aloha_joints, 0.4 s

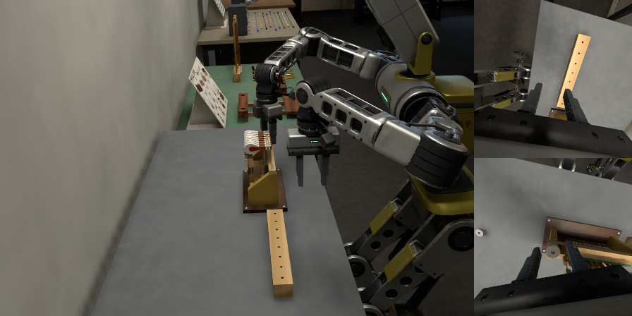R joints 109 35 -106 102 -76 82 37, 438 -130 923, 0 0 -100, -45 89 0, 48. L joints 127 74 -106 123 -71 101 -37, 331 300 1000, 0 1 -100, 100 6 0, 42. Torso joints 338. Base. Camera 404 1253 1522, 9 -90 -43, -100 -7 -6
[2.210, 1.287, -1.845, 2.152, -1.240, 1.764, -0.638, 0.38, 1.895, 0.608, -1.856, 1.774, -1.327, 1.429, 0.639, 0.43, 0.338, 0.000, 0.000, 0.000]

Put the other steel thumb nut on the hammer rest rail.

[2.210, 1.287, -1.845, 2.152, -1.240, 1.764, -0.638, 0.38, 1.954, 0.607, -1.810, 1.747, -1.264, 1.506, 0.621, 0.43, 0.338, 0.000, 0.000, 0.000]
